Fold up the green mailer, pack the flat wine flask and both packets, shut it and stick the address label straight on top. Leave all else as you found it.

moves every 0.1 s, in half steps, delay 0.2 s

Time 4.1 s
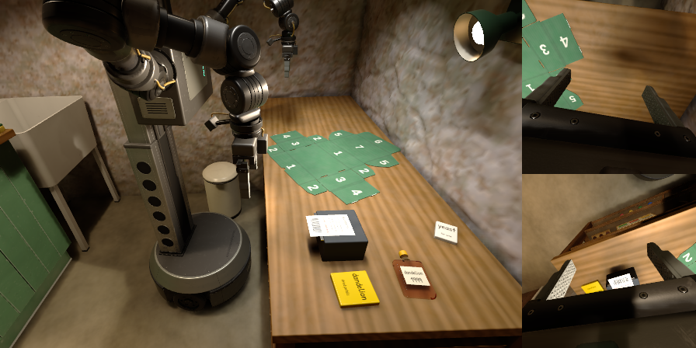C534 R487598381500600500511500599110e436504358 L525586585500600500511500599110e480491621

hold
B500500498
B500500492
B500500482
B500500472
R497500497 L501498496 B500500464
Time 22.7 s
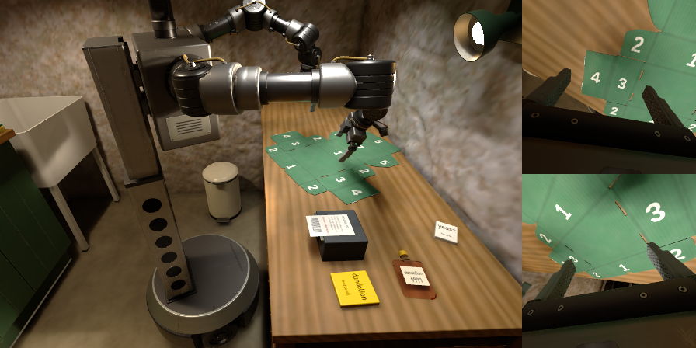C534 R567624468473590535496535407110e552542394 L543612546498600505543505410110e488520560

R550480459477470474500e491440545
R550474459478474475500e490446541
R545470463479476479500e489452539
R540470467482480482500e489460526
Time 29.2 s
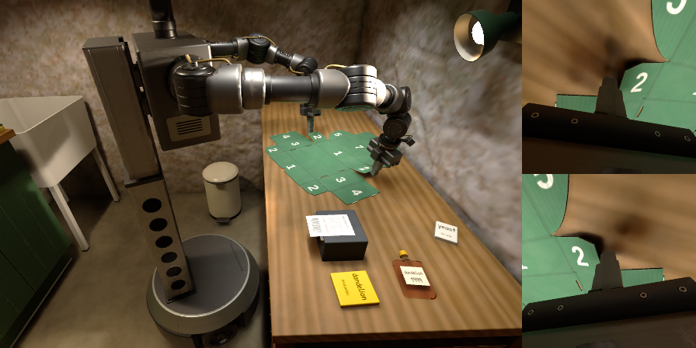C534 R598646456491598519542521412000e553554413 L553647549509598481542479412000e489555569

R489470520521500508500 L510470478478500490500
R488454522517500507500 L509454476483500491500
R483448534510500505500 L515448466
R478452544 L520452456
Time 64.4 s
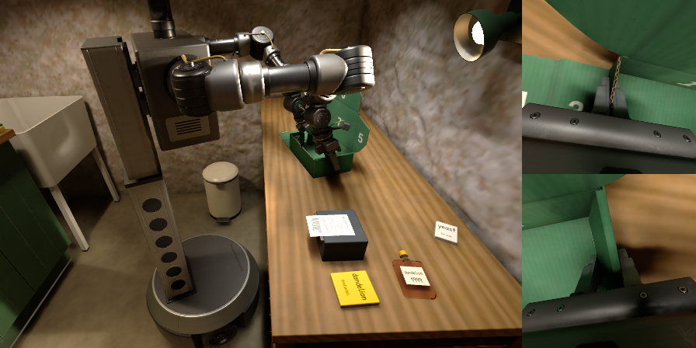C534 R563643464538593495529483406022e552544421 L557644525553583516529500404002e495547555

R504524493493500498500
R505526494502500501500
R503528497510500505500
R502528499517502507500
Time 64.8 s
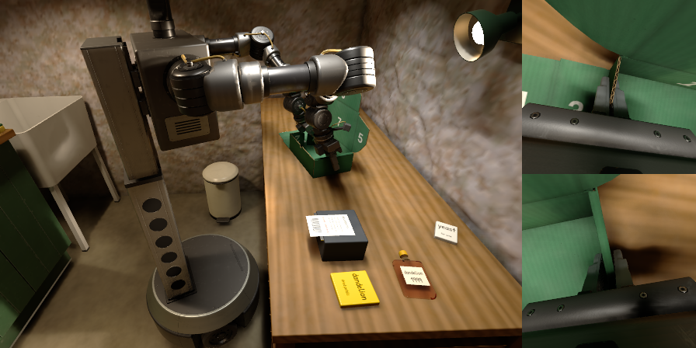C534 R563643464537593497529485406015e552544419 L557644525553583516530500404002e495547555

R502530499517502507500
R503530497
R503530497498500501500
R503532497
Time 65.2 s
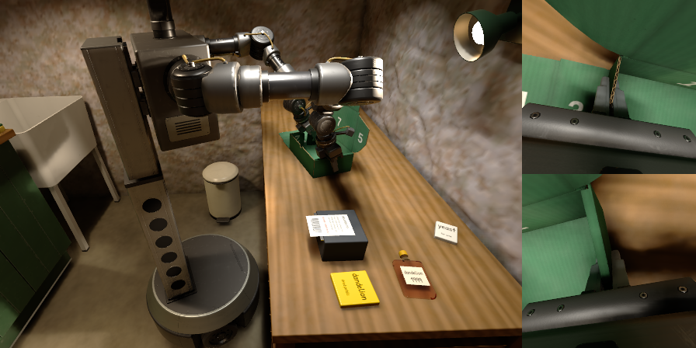C534 R563645464533594511529501404010e553547407 L557644525553583516529500404002e495547555

R503532497
R503534497
R503536497
R503536497
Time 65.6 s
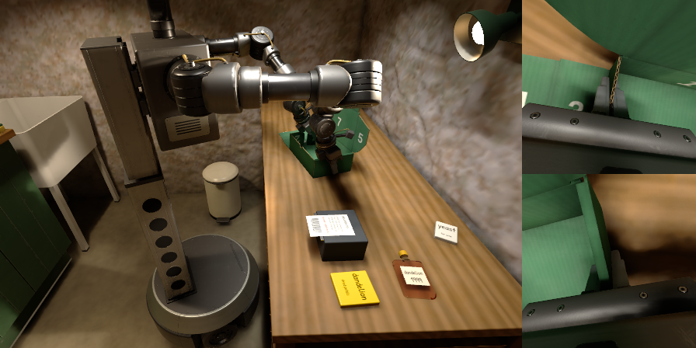C534 R563647464532594510529500404010e553549407 L557644525553583516529500404002e495547555

R505534496
hold
hold
R508530498
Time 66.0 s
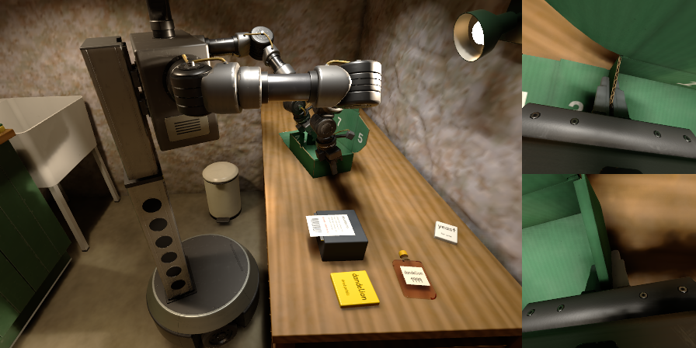C534 R563648464530595509529500404009e553550407 L556644525553583516529500404002e495547555

R508516498
R508502498502500493495
R508498498504500493495
R508498498504500493495
hold
L502514499503500495510
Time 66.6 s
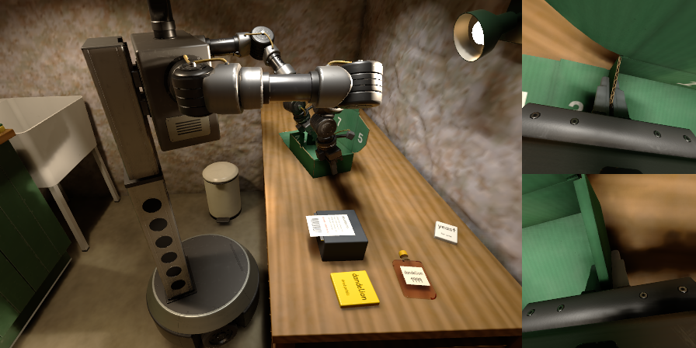C534 R563648464530595509529500404009e553549407 L556644525553583516529500404002e495547555

L502514499503498495506
hold
L499512496500500494500
L499512496500500494507
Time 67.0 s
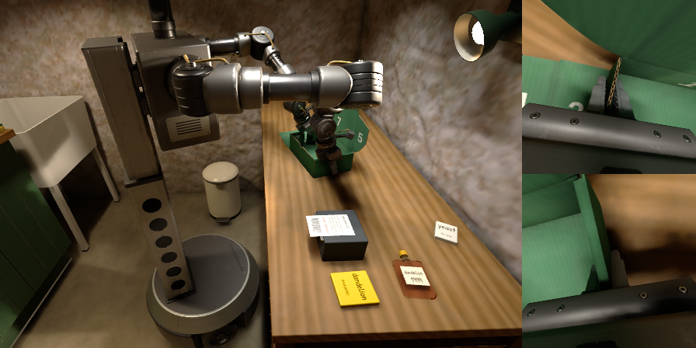C534 R563648464531595510529500404009e553549407 L557644525553583517530501405012e495547554

hold
hold
hold
L497504497
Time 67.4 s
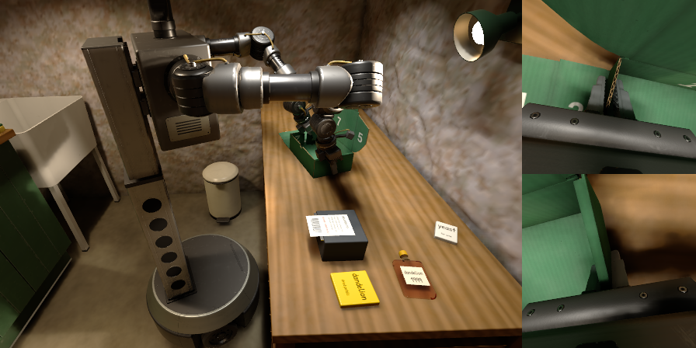C534 R563648464531595510529500404009e553549407 L557644525553583517530500405013e495547555

L485470492
L471432488501500496504e494440506
L459406490495500497500
L447410497486502502507
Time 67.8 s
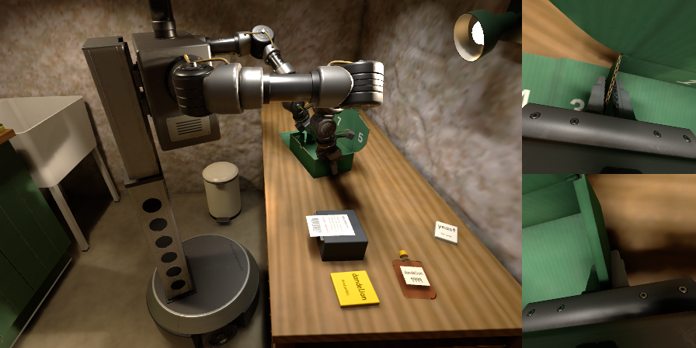C534 R563648464531595510529500404009e553549406 L555641524554583517530500405013e495546555

L436438517471502509500
L431464542457504511491
L442488576448506508500
L458502601444506502487e354550685
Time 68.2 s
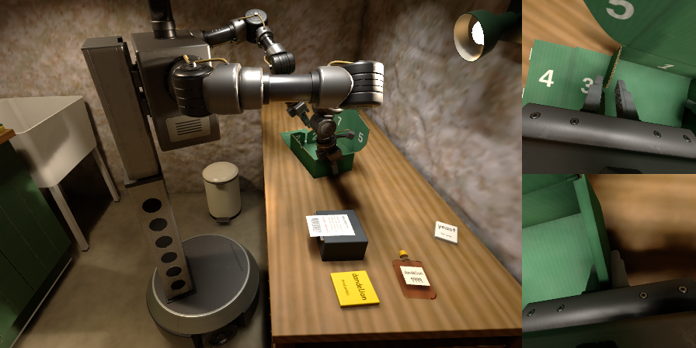C534 R563647464532594510529500404009e553549406 L544626525551586505529489405020e489532565

L466510615443506499500e341560662
L470514614445506498495
L474526606453506496500
L482540598459504496500
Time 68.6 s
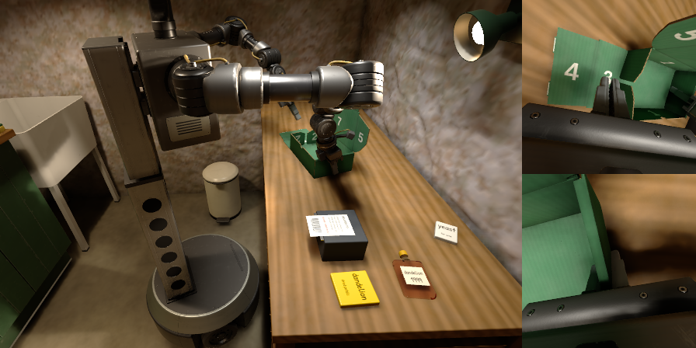C534 R563648464532594510529500404009e553549406 L536626544550582472526456414000e464539598

L486554590467502494500
L489558581472502492500
L492542550482500495500
L498518520493500498500
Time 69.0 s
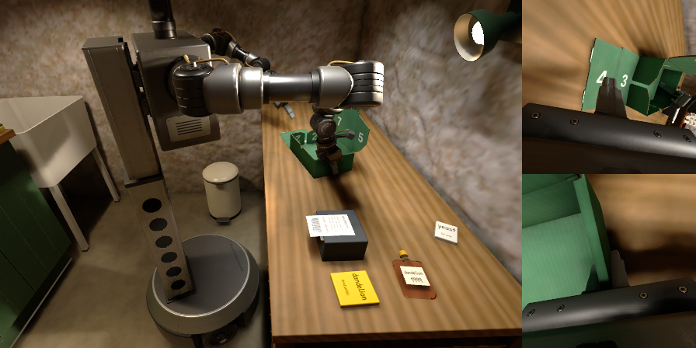C534 R563648464531594510529500404009e553549406 L532635564551570451522434429000e444553611

hold
R502502499501500498500
L499500498500500500500
R502502501504498499500 L501512498
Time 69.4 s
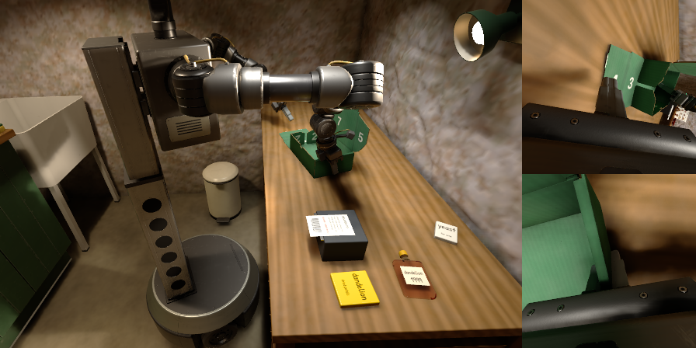C534 R563647464532594510529500404009e553549406 L531638568552567447521429432000e440558612

R502502499513500500500 L506530492500498500500
R502502499518500503500e498506453 L508542485
R502502499520500502500 L509540481
R502502499515500502500 L511526467
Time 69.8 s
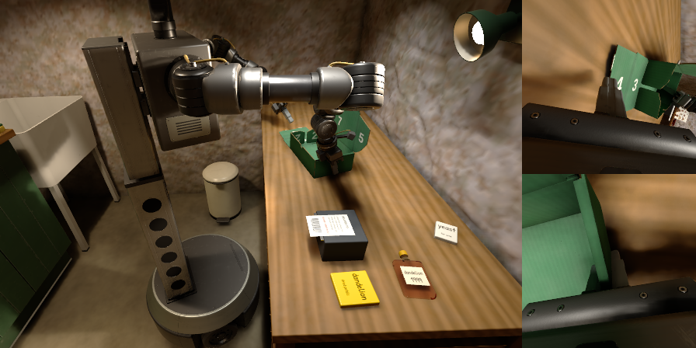C534 R563647464531594513529504404009e553550404 L532642567553566447521429432000e441560612

L516506449
L518484444e528490489
L514466458
R501502502501500496500 L511448467
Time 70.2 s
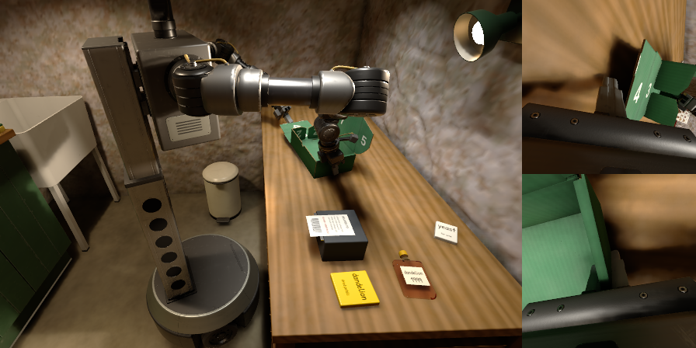C534 R563647463528594520529512405009e553550397 L534646559553566447521429432000e445564609

R501502502496500495500 L512430463
R501502502492498494500 L516422449
R501502502489498493500 L520422435
R501502502488498493500 L521436431500500500510
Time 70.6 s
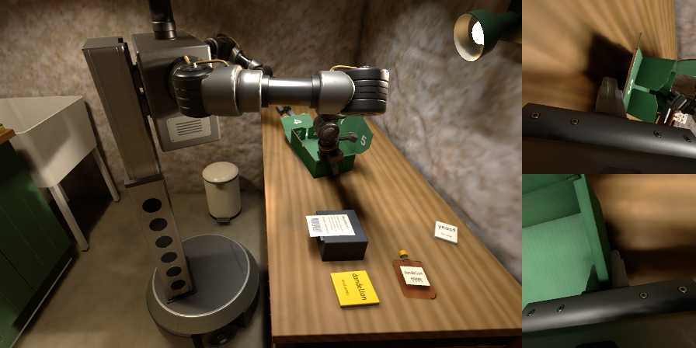C534 R563647463529594518529510405009e553550398 L537635552553566447521430432000e448559609

R501502502489500493500 L520456437
R501502504492500494500 L517474447500500500524
L516482451e535486479
L517488447500500500522
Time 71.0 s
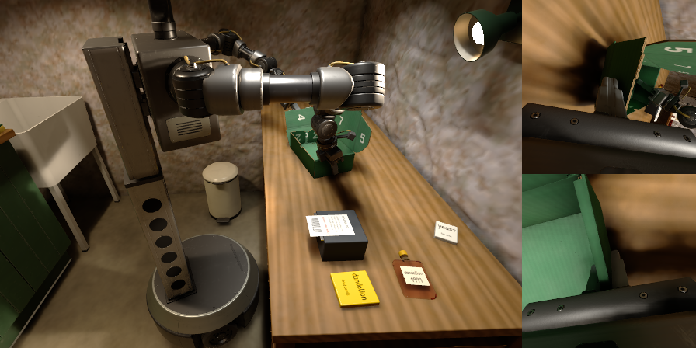C534 R563647463531594511529502404009e553549404 L541623540553567447521430432006e453552606

L519494440
R502502499 L516500445498500501507
L513500460
L509502474500500500510
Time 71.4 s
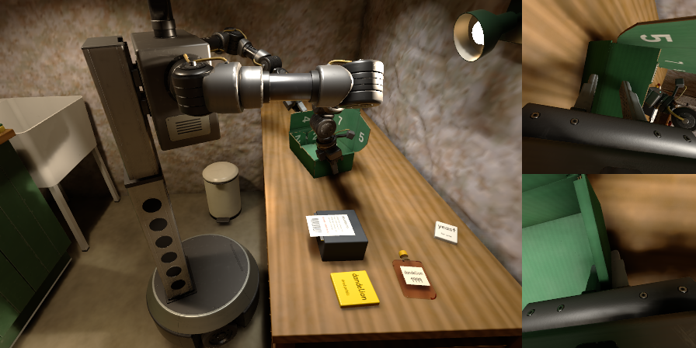C534 R563647464532594510529500404009e553549406 L544621529553567448521430432041e461551602

L506510477
L508516477500500500508
L508522477
L508524477500502500504
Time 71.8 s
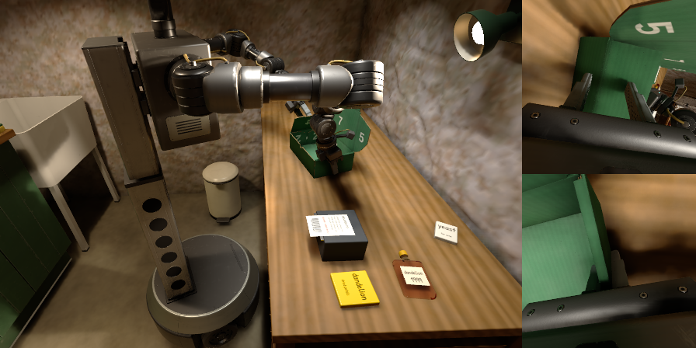C534 R563647464532594510529501404009e553549406 L546623523553567448522430432058e465552598

L504526480
L505526482500500500505
L505530482
L504532484521500506492
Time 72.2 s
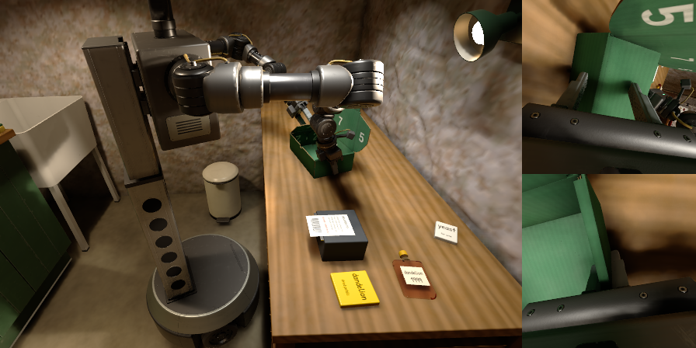C534 R563647464532594510529500404009e553549406 L547627519553566447521429432068e468555596

L501530489558502518500e585426415
L501524496581502525485e611394370
L500522500579500524500e600408356
L501524502562498519493
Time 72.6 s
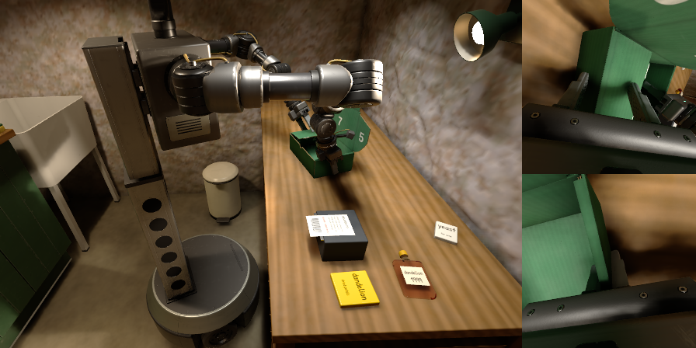C534 R563647464532594509529499404009e553549406 L547633517547580463525448418055e475553588

L497528511553500515500
L496532514546500515500
L496534516546500515500
L498532513542498514500
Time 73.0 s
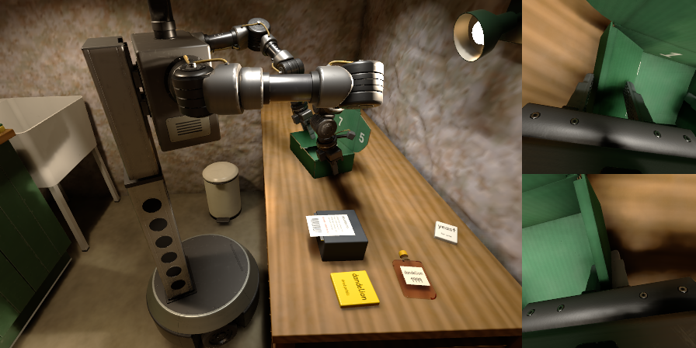C534 R563648463531595510529500404009e553549406 L547637517537593500529488405047e491540563

L497528511535498510500e523530420
L495522512525500507475e514534450
L496518514516500504500
L496514516509500503462
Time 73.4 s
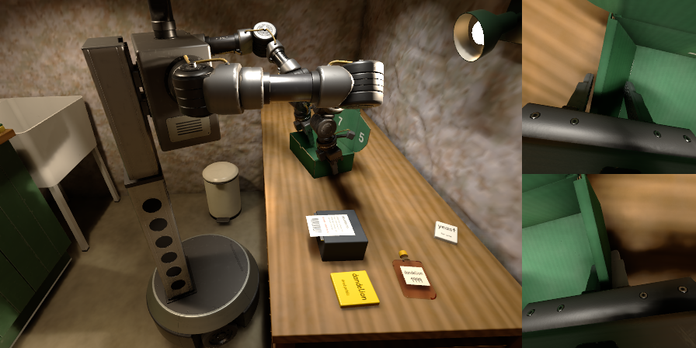C534 R563647464531594510529500404009e553549407 L547643519529593524530515406047e498542544

L497512518507500502500
L496516514
hold
L497520505502498501500
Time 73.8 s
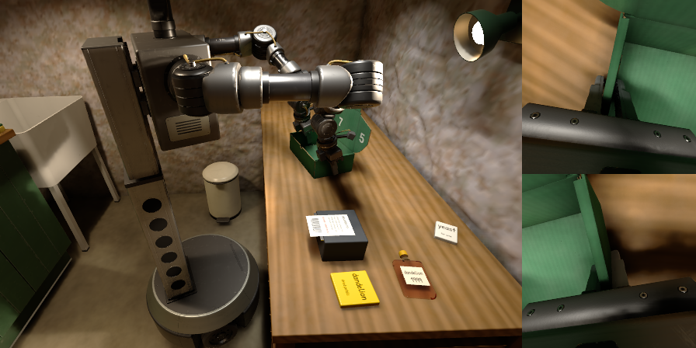C534 R563648463530595509529500404009e553549406 L546643522528592526529517406017e498545544

L499522502493498496500
L498522501484498495500
L499524498481498493500
L500526500486498496500
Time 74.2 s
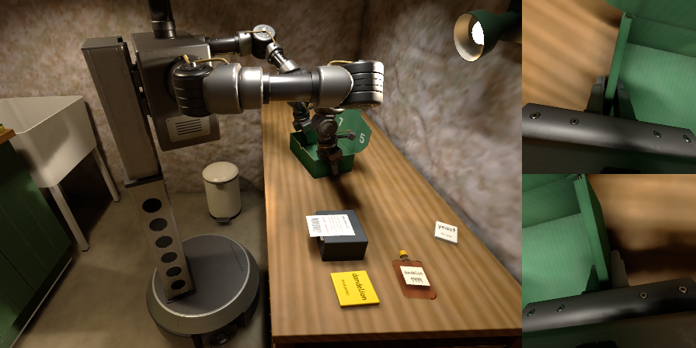C534 R563648463530595509529500404009e553549406 L546644521531593518529509405013e497545549

L498526501
L500524500
L500526500502500499497
L501528502
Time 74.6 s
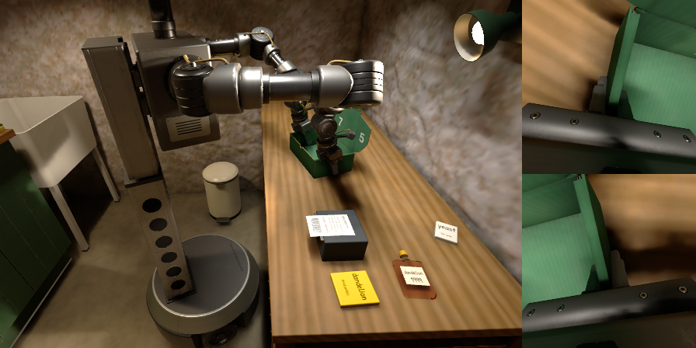C534 R563648464530595509529500404009e553549406 L546647521533594510530500404010e495548556

L501532502
L501536502
hold
hold
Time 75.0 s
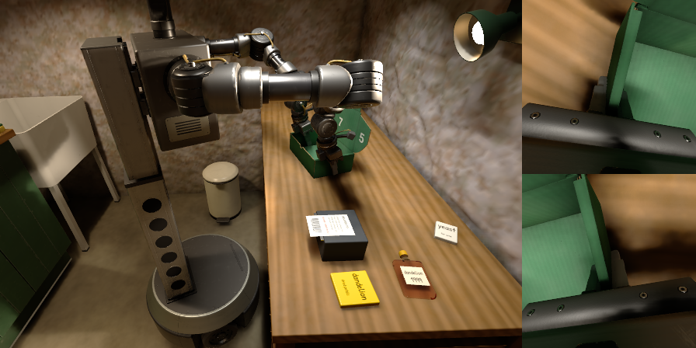C534 R563648463530595509529500404009e553549407 L546648521532594510529500404009e495549556

hold
hold
hold
hold
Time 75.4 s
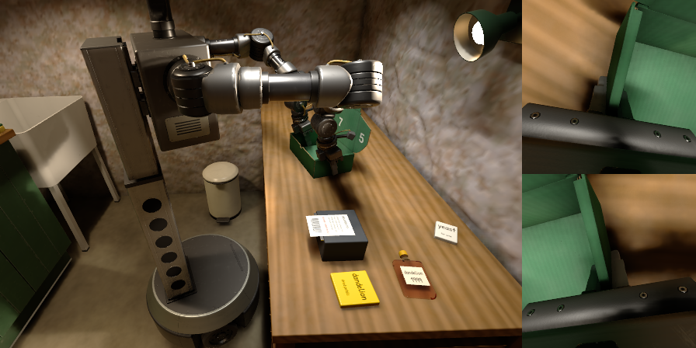C534 R563648463530595509528500404009e553549407 L546648521532594510529500404009e495549556

R508500506502498493510 L499522502499498498513
R511498507502496493521 L499508502499498498521
R508484506 L494484500
R498466499 L491452497
R484432495 L481414493
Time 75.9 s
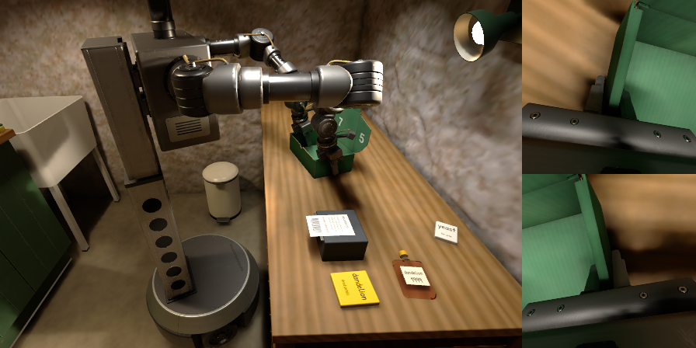C534 R564647464531595509529500404018e553549407 L546648521531595510530500405023e495549556

R474408489e494428487 L471392494e488414514
R472398484502504499500e491418484 L463392507499500498500
R480414470501512502509 L459406529496500501504
R501450435500532508500 L453428567490500503500
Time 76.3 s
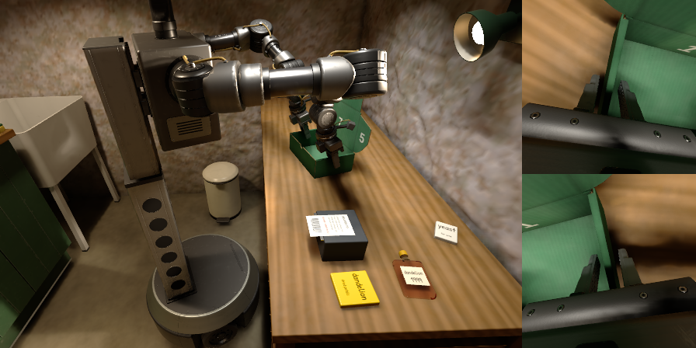C534 R562636463532594510530500405030e553540405 L543634520533594510530500405030e493538559

R523486399502552514517 L448444597486502502507
R533508377503566516500 L441454614482502503500
R535512370500570515508 L441454614482502503503e387480629
R535512370499570511500 L438454613482502503500e378482615
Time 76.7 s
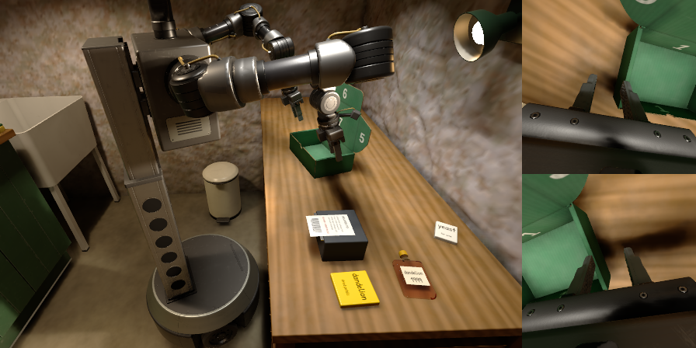C534 R561624451530595506511502401047e551531394 L533618531532594505530495405037e482526575

R537512367499570509508 L443456607484502503500
R536510372496570507500e477506432 L463472570
R535512370494570506508 L485490527
R538512371492570502500
